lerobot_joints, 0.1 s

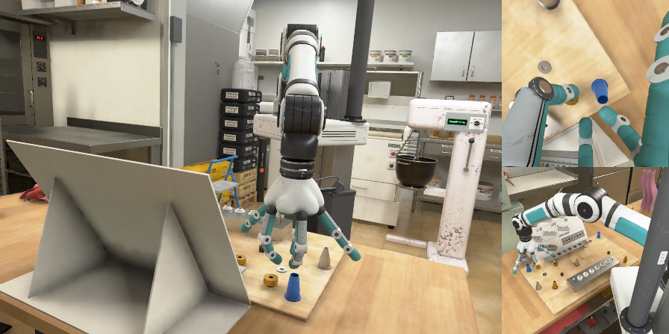R joints -55 68 53 0 60 21, 462 586 83, -1 -1 -100, 83 56 -1, 36, tips 0 -26 146, 111 -36 131, 16 21 146, -15 21 146, -112 -37 129. Torso joints 821. Base. Camera 830 1071 361, -48 -85 -19, -87 48 6
{"j1.pos": -55.4, "j2.pos": 67.5, "j3.pos": 52.7, "j4.pos": 0.1, "j5.pos": 60.2, "j6.pos": 21.0, "grip.pos": 23, "thumb_x.pos": 0.0, "thumb_y.pos": -26.2, "thumb_z.pos": 146.5, "index_x.pos": 110.8, "index_y.pos": -35.5, "index_z.pos": 131.3, "middle_x.pos": 15.5, "middle_y.pos": 21.3, "middle_z.pos": 146.1, "ring_x.pos": -14.9, "ring_y.pos": 21.1, "ring_z.pos": 146.1, "little_x.pos": -112.4, "little_y.pos": -36.7, "little_z.pos": 129.3, "t1.pos": 821.1, "forward.pos": 0.0, "left.pos": 0.0, "turn_left.pos": 0.0}

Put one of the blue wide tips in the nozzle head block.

{"j1.pos": -56.2, "j2.pos": 73.1, "j3.pos": 43.1, "j4.pos": 0.1, "j5.pos": 63.8, "j6.pos": 21.7, "grip.pos": 23, "thumb_x.pos": 0.0, "thumb_y.pos": -26.6, "thumb_z.pos": 146.6, "index_x.pos": 113.6, "index_y.pos": -36.6, "index_z.pos": 128.4, "middle_x.pos": 15.8, "middle_y.pos": 21.8, "middle_z.pos": 146.2, "ring_x.pos": -14.8, "ring_y.pos": 21.1, "ring_z.pos": 146.0, "little_x.pos": -112.4, "little_y.pos": -36.6, "little_z.pos": 129.3, "t1.pos": 821.3, "forward.pos": -0.2, "left.pos": 0.0, "turn_left.pos": 0.0}
